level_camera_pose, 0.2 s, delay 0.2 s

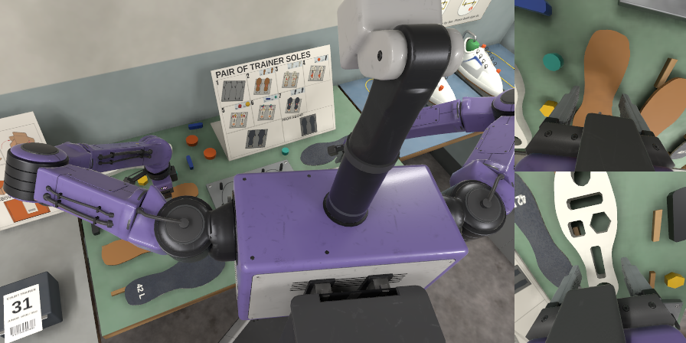R 336 919 723, -6 99 12, 38 13 -91, 75. L -232 948 622, -1 100 0, 40 0 -92, 75. Base. Camera 968, 4 79 61, 100 -5 0
R584730431494599512538513409075 L442737406499600500540500408075 B500500500

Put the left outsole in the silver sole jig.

L442739406500600500540500408075
